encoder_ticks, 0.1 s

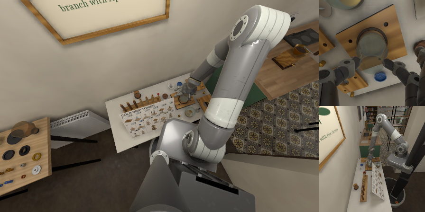R joints 1 44 12 127 -78 10 -19, 492 73 141, 13 1 -99, -14 99 -1, 46, tips 0 -36 176, 30 95 177, 0 33 178, -30 95 176. Torso joints 893. Base. Head 17 69. Camera -6 173 996, 35 10 -93, 29 -96 0
2059,2546,2180,3492,1161,2158,1833,46,0,-36,176,30,95,177,0,33,178,-30,95,176,893,0,0,2048,2237,2829

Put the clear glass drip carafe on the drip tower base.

2056,2546,2178,3491,1160,2159,1835,31,0,-20,172,30,95,176,0,9,171,-30,95,176,893,0,0,2048,2236,2829
